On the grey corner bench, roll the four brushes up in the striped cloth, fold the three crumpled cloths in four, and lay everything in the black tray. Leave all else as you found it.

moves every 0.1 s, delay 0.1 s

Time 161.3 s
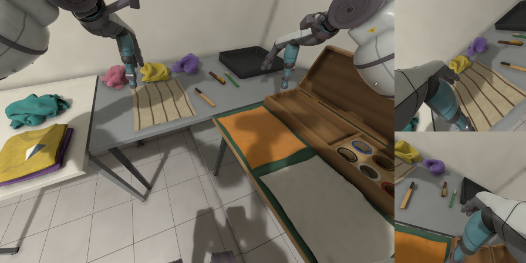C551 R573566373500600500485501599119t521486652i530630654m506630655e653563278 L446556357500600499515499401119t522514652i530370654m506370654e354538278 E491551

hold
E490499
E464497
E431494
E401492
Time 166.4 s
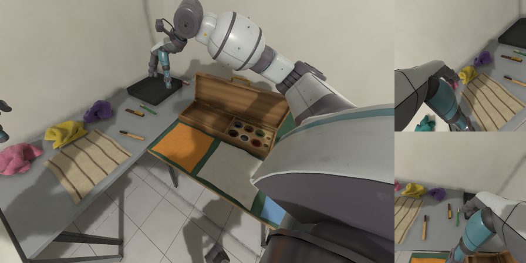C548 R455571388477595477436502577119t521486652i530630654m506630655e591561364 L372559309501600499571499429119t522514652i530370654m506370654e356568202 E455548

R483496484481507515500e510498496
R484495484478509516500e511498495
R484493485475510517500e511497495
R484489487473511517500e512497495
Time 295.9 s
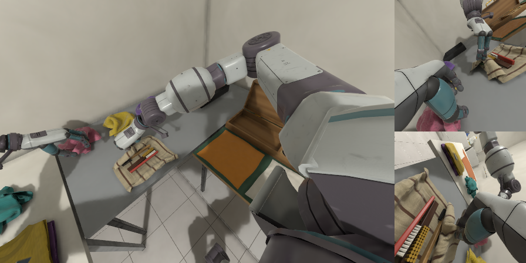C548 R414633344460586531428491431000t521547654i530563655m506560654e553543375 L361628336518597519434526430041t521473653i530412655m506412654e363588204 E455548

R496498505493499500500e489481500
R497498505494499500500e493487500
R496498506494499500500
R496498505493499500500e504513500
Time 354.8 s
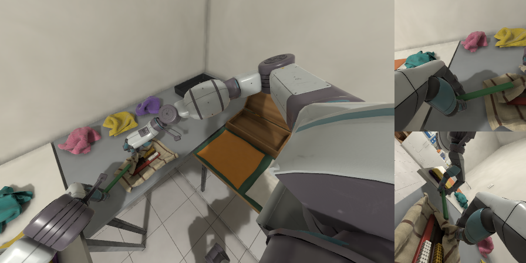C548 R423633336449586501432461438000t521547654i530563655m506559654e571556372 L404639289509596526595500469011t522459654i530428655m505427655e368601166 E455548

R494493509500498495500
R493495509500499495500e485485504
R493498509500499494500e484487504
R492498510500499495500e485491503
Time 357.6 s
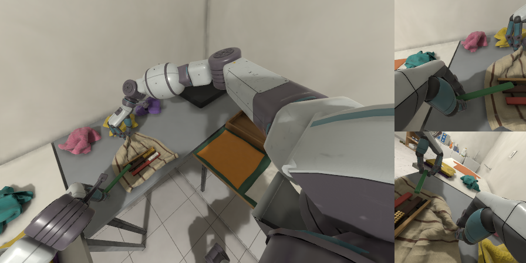C548 R400639364494599486427486433000t521547654i530563655m506560654e523553373 L404639289509596526595500469011t522459654i530428655m505427655e369601166 E455548

R492509508498499495500e478506494
R493510508499499495500e479506494
R494509507499500496500e481505495
R495507505499500497500
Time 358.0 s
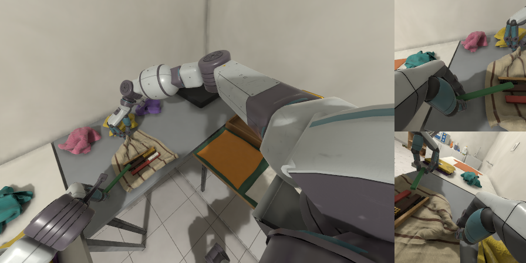C548 R397642368501599483427489432000t521547654i530563655m506560654e514555370 L404639289509596526595500469011t522459654i530428655m505427655e369601166 E455548

R497506503499500497500
R497504502
R498502502500500499500
hold
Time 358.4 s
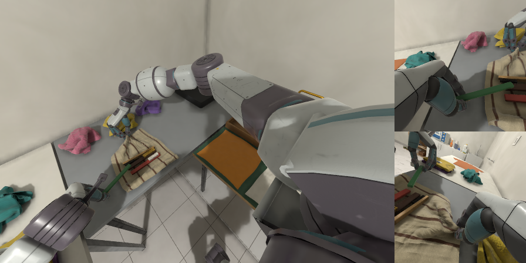C548 R395644370505598482427491433000t521547654i530563655m506560654e509557368 L404639289509596526595500469011t522459654i530428655m505427655e369601166 E455548

hold
hold
hold
Rt502518494i499490496m500498498
Rt501503497i500504499m499510500
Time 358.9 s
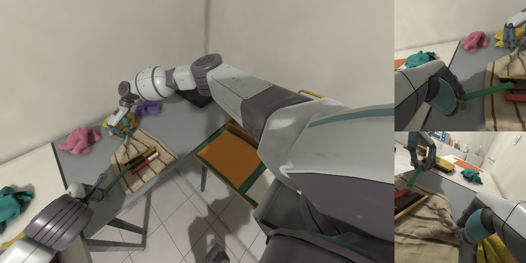C548 R395645370505598482427491433000t521547654i530563655m506560654e508557368 L404639289509596526595500469011t522459654i530428655m505427655e369601166 E455548

Rt501488499i500518501m499521501
Rt501484500i500521501m500524502
Rt501483501i500520500m500516501
Rt500492501i500508499
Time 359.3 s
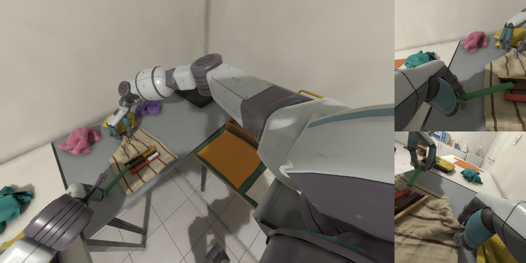C548 R395645370505598482427491433031t522532653i530583656m506584655e508557368 L404639289509596526595500469011t522459654i530428655m505427655e369601166 E455548

Rt500498500m500502499
hold
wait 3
R501493500
R502484501501502501500
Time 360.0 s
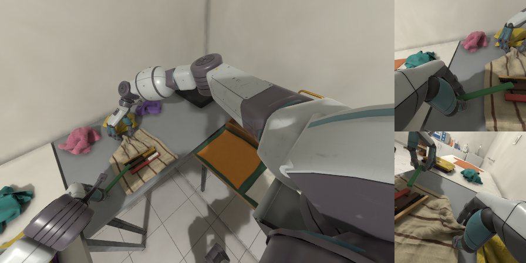C548 R395645370505598482427491433035t522530653i530586655m506586654e508557368 L404639289509596526595500469011t522459654i530428655m505427655e369601166 E455548

R504475501503503503500
R507472501503504503500e523478509
R510474502503507502500e526476509
R513481503503511501500e531478508
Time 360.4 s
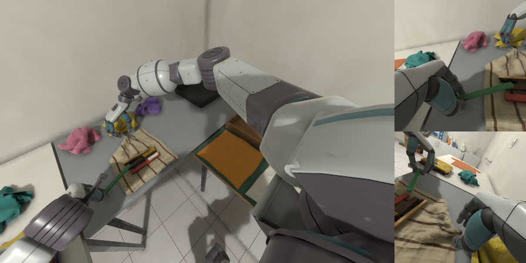C548 R397636370502599485424491435035t522530653i530586655m506586654e515550371 L404639289509596526595500469011t522459654i530428655m505427655e368601166 E455548

R518485504503514500500e535478508
R523486504503515499500e536476507
R529488504502515499500e541474505
R533487504502515500500
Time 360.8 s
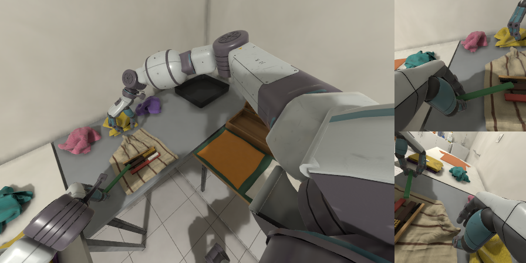C548 R404629372500599490413495450035t522530653i530586655m506586654e529540374 L404639289509596526595500469011t522459654i530428655m505427655e369601166 E455548

R536489503503515499500
R537492502503515499500
R537492502502515499500
R537494502502515498500e540481496
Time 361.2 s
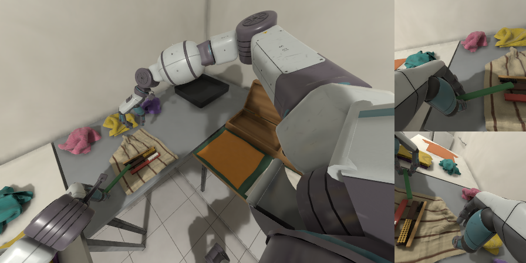C548 R418625373498600494404497471035t522530653i530586655m506586654e547529375 L404639289509596526595500468011t522459654i530428655m505427655e368601166 E455548

R535495500503515498500e540489495
R532497498503515498500e539498495
R528497497502516499500e534503495
R526502495501516499500e532509495 Le500505501
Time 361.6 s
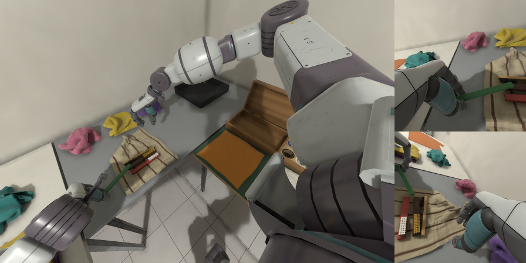C548 R433622374499600499400499493035t522530653i530586655m506586654e564524373 L403639289509596526595500469011t522459654i530428655m505427655e368601166 E455548

R523499495501516499500e531512494 Le501502501
R523498495500516500500
R524502494500516500500
R523502493500516500500
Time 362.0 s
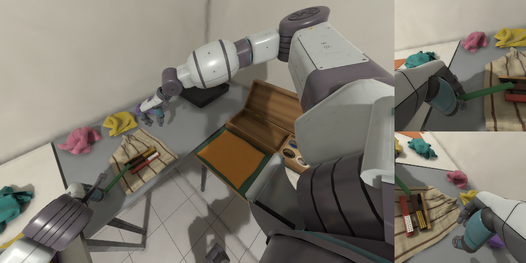C548 R444622371500600499401500517035t522530653i530586655m506586654e578528371 L404639289509596526595500469011t522459654i530428655m505427655e369601166 E455548

R522502493500516499500
R521502493500515499500
R521503492500515500500
R521505491500516500500e515506494
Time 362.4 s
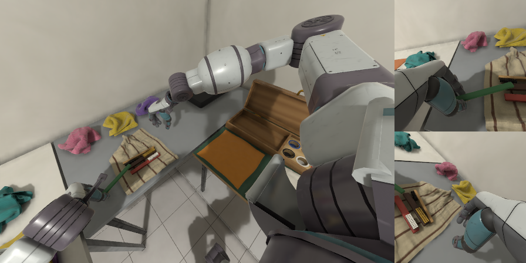C548 R454622368500600500408500539035t522530653i530586655m506586654e587532368 L404639289509596526595500469011t522459654i530428655m505427655e369601166 E455548

R520505490500516499500e511504496 Le498497501
R518505490500515499500e508504497
R517509490500514499500e506506498
R512504491501512500500e504502499
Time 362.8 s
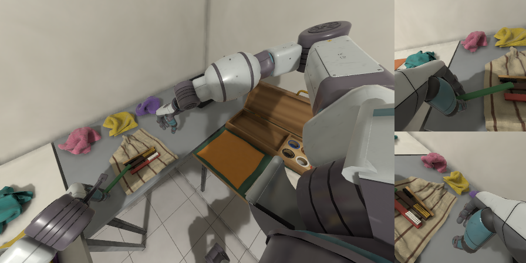C548 R464625364500600499421501561035t522530653i530586655m506586654e594535365 L404639289509596526595500469011t522459654i530428655m505427655e368601166 E455548

R510505492500509500500e501505499
R507503495500506500500e501504499
R504503497
hold
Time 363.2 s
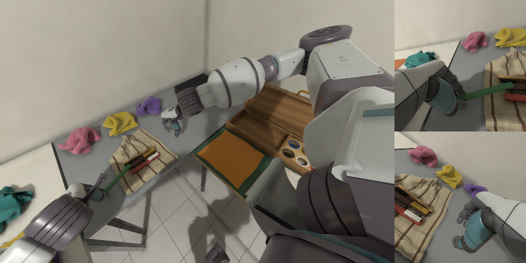C548 R467627361500600500429500570035t522530653i530586655m506586654e595537365 L404639289509596526595500469011t522459654i530428655m505427655e368601166 E455548

hold
hold
L501498503500501500500
L502496508501503500500
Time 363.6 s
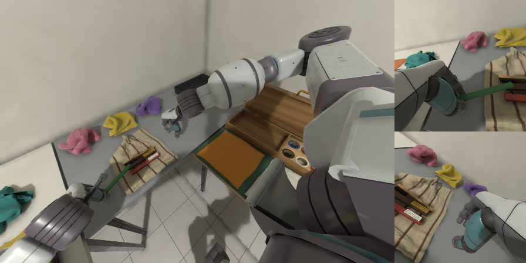C548 R467627361500600500429500570035t522530653i530586655m506586654e594537365 L404639289509596526595500468011t522459654i530428655m505427655e368601167 E455548

L504495513502505499500
L505495515502506499500
L505494516502506499500
L505495517502506499500
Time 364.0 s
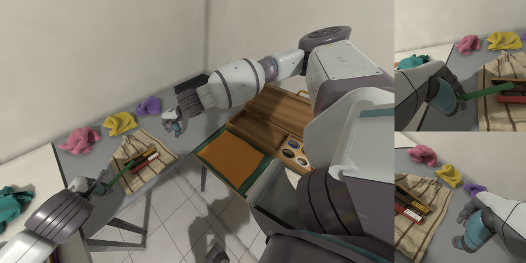C548 R467627361500600500429500570035t522530653i530586655m506586654e594537365 L406637295512596527592500462011t522459654i530428655m505427655e368601169 E455548

L505496517503507499500
L505497516503507499500
L506498516503506499500e498499508
L507499517502506499500
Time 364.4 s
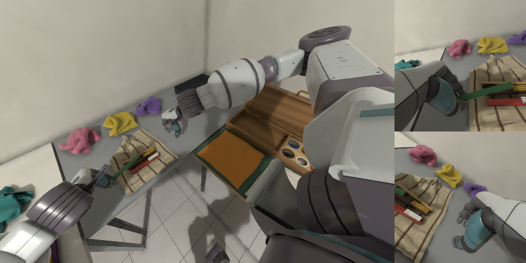C548 R467627361500600500429500570035t522530653i530586655m506586654e594537365 L408635302516594529588500453011t522459654i530428655m505427655e368601172 E455548

L507500517501506499500
L507500517501505500500
L508502518501505500500
R500500500 L508502518501505499500
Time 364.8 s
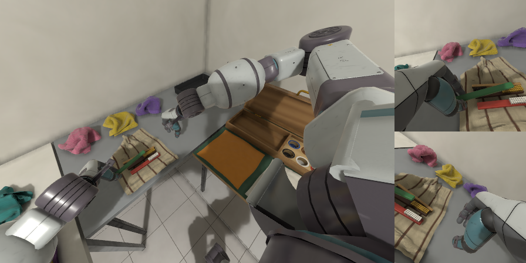C548 R467627361500600500429500570035t522530653i530586655m506586654e595537365 L411635309518594529584500446011t522459654i530428655m505427655e368601178 E455548

L508502518501505499500e500501514
L508503517501505500500
L507504515501505500500
L506505513501505500500
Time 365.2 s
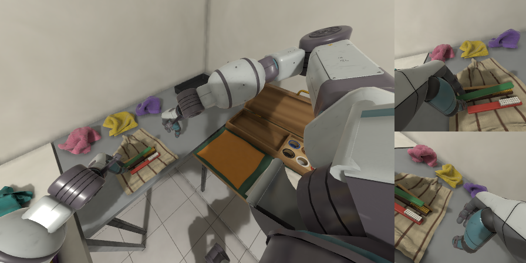C548 R467627361500600500429500570035t522530653i530586655m506586654e595537365 L415636316521594528580500439011t522459654i530428655m505427655e368602184 E455548

L505506510
L504508507500502500500
L503508505
L502506503
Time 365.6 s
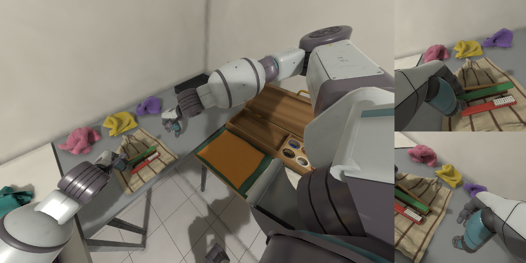C548 R467627361500600500429500570035t522530653i530586655m506586654e595537365 L417639320522594527577500436011t522459654i530428655m505427655e369604187 E455548

L501503502
hold
L500500500
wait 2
L501501500499501501500
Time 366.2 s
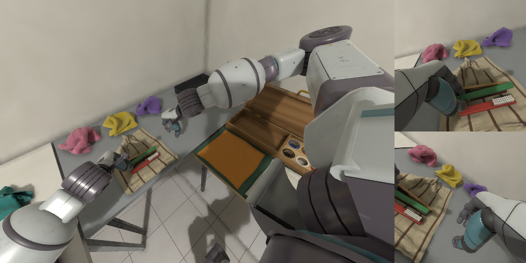C548 R467627361500600500429500570035t522530653i530586655m506586654e595537365 L417641321522594527577500436011t522459654i530428655m505427655e370605188 E455548

L501502500498501501500
L501503500497501502500
L501503499497501502500
L501503499497501502500
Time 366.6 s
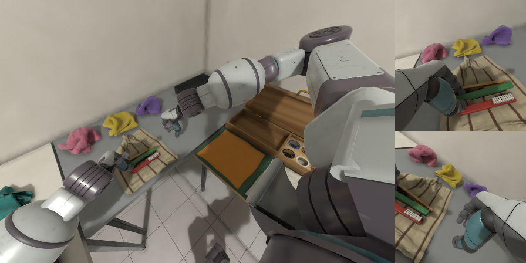C548 R467627361500600500429500570035t522530653i530586655m506586654e595537365 L418641321521595525576500435011t522459654i530428655m505427655e370605189 E455548

L501503500497501502500
L501503500498501502500e498496504
L500503500
L500502500
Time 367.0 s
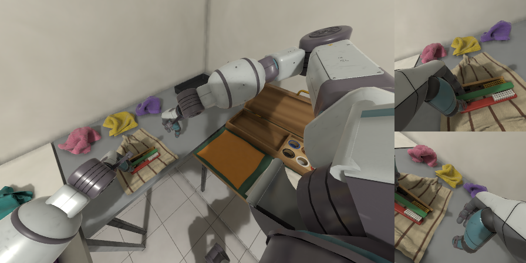C548 R467627361500600500429500570035t522530653i530586655m506586654e595537365 L418643321519596521575500434011t522459654i530428655m505427655e370604191 E455548

L501503499
L501503500
L500504500499501501500
L500504500
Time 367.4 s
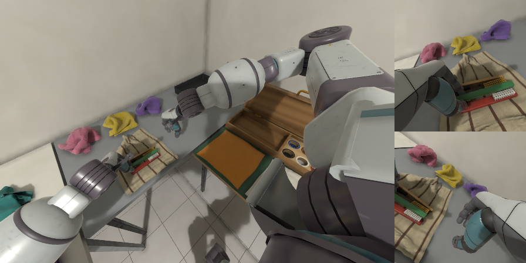C548 R467627361500600500429500570035t522530653i530586655m506586654e595537365 L418644321519596521575500434011t522459654i530428655m505427655e370604191 E455548

L500503500
L500500500
hold
hold
